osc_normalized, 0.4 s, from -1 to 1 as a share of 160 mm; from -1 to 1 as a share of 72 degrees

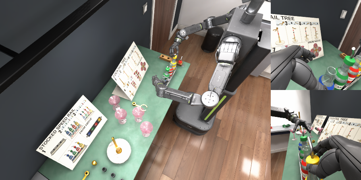R 399 70 204, -47 57 -68, 61 77 22, 20, tips 16 23 103, 22 54 105, 5 58 106, -8 36 47, -18 35 43. L 403 351 202, -15 -76 -64, -98 19 0, 81, tips 13 11 103, 17 -89 104, 3 -90 105, -10 -90 102, -24 -88 86. Base. Camera 185 1083 1205, 29 -46 -84, -87 -49 -3

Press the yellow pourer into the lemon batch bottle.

[0.006, -0.001, -0.014, 0.000, 0.000, 0.000, 0.86, 0.006, 0.007, 0.004, -0.005, -0.015, -0.004, 0.002, 0.003, 0.007, 0.000, 0.000, 0.000, 0.000, 0.000, 0.000, 0.000, 0.000, 0.000, 0.000, 0.000, 0.000, -1.00, 0.000, 0.000, 0.000, 0.000, 0.000, 0.000, 0.000, 0.000, 0.000, 0.000, 0.000, 0.000, 0.000, 0.000, 0.000, 0.000, 0.000, 0.000]
